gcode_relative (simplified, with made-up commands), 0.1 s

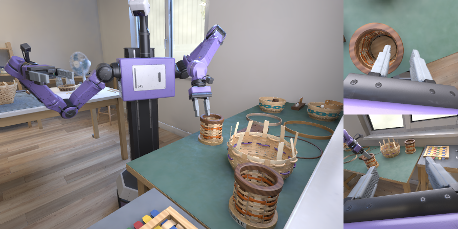R 414 -424 319, 67 73 -13, 74 -67 0, 94. L 518 134 137, 42 -6 -91, -15 -99 0, 40. Base. Camera 1213 -299 400, -88 36 -31, 38 93 0

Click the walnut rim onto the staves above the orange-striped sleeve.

T2 G91 G1 X0.1 Y-0.1 Z19.1
